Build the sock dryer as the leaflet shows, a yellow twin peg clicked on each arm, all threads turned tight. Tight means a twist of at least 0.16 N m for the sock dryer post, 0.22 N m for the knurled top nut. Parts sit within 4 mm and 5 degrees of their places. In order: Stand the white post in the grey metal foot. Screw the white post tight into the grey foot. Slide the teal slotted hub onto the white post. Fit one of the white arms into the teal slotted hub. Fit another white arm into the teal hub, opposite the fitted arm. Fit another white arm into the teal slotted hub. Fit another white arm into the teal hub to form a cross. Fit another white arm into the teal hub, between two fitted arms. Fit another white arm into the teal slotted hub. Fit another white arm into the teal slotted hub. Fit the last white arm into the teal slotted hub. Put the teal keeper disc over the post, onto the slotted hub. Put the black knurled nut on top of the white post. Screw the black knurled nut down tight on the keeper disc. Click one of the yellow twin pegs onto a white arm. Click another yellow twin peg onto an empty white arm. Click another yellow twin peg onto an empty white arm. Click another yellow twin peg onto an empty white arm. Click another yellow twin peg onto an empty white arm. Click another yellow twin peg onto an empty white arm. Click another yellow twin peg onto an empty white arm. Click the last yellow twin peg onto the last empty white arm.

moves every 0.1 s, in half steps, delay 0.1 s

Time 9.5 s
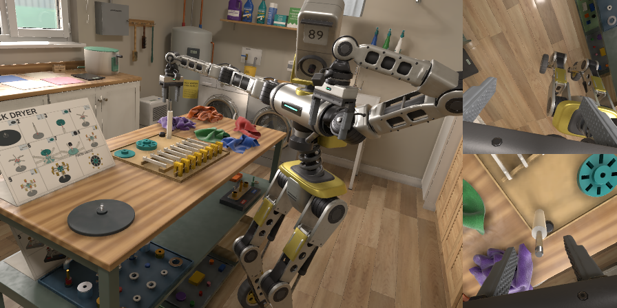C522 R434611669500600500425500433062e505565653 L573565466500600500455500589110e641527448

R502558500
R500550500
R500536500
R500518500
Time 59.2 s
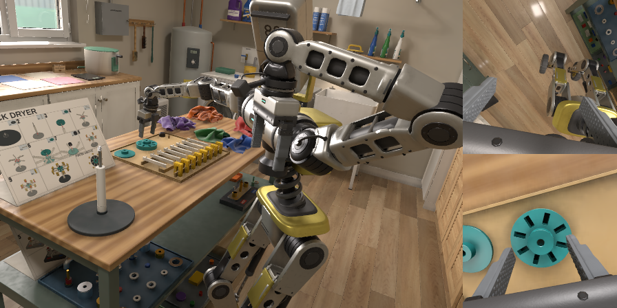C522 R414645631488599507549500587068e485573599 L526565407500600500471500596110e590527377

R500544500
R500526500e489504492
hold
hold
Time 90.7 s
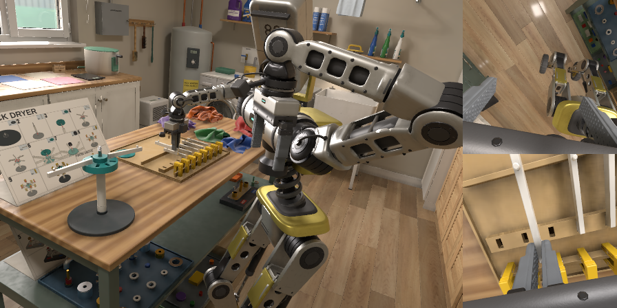C522 R454637586500600500548500588007e522570612 L526565407500600500471500596110e590527377

R460458410500504500500
R458462407
R458464407500504500500
R458464407
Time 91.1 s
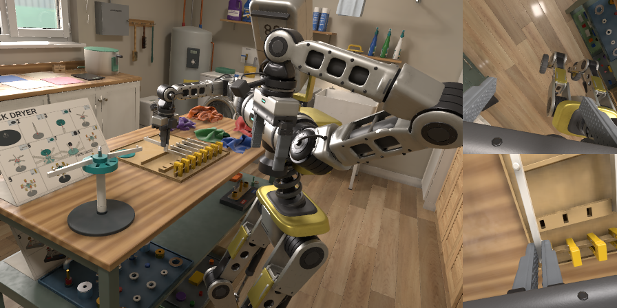C522 R444627564500600500550500586007e502568608 L526565407500600500471500596110e590527377

R458464407498504500500
R458464407
R459464405500504500500
R459462405e418476438
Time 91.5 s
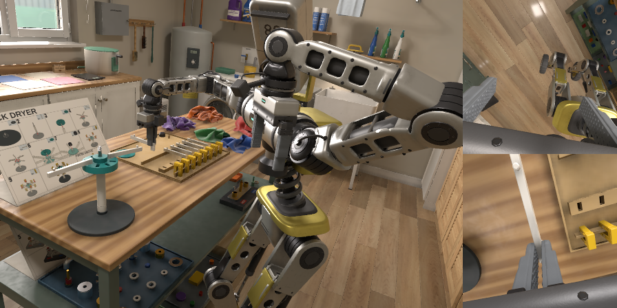C522 R435619544500600500553500585007e483565598 L526565407500600500471500596110e590527377

R458462407500504500500e426470435
R458462409
R458464407500502500500
R459464405500504502500
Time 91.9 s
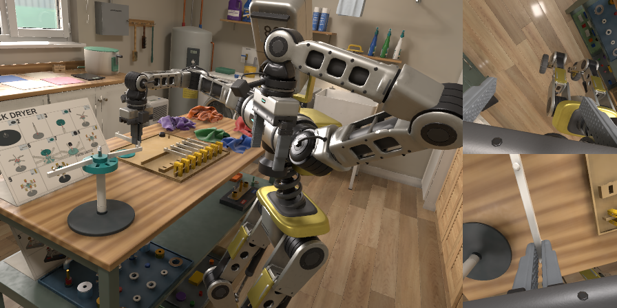C522 R426611524501600501555499584007e467559582 L526565407500600500471500596110e590527377

R459464405
R458464407498504500500
R458466407498504500500
R458466407
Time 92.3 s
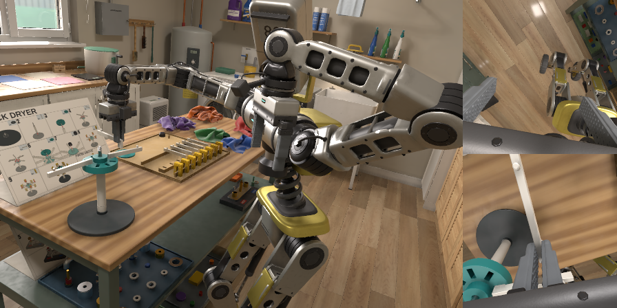C522 R417603503501600500557500582007e457555563 L526565407500600500471500596110e590527377

R458468407500502502500
R460472412500504502500
R468482427
R477492450500502502500
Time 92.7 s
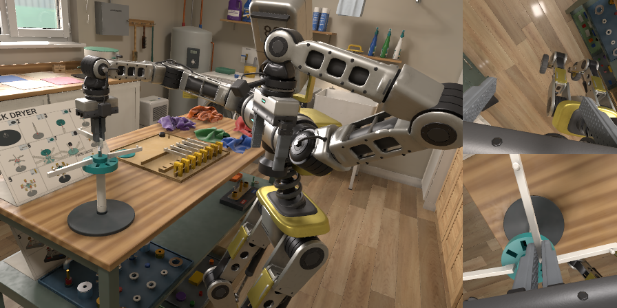C522 R409597485501600500559500581007e453552541 L526565407500600500471500596110e590527377

R487498476
R495500493
hold
hold
hold
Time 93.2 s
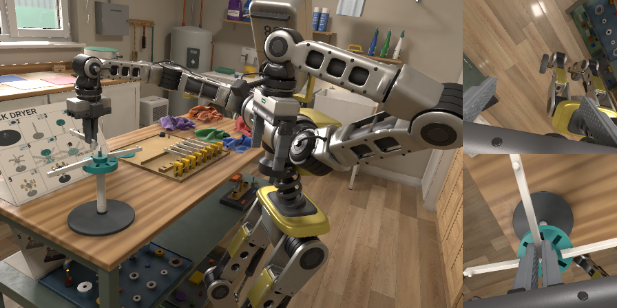C522 R407597481500600500559500581007e453552537 L526565407500600500471500596110e590527377

hold
hold
R500500502
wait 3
R500516500
R500532500
R500534500
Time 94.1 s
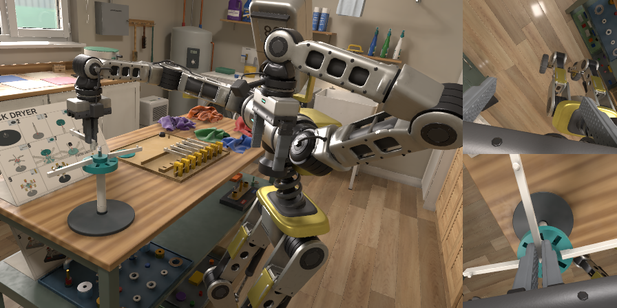C522 R407599482500600500559500581007e452554538 L526565407500600500471500596110e590527377

R500526500
R500520500
R500514500
R500508500
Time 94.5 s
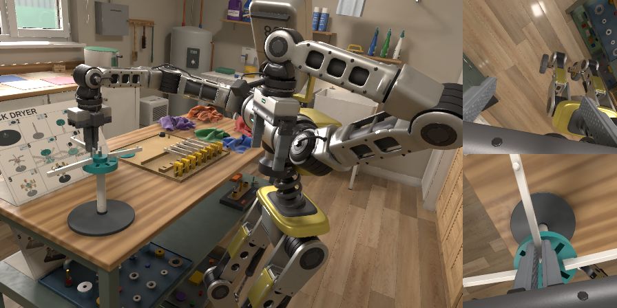C522 R407605482500600500559500580007e452556538 L526565407500600500471500596110e590527377

hold
hold
hold
R500508500
R500516500500500500510
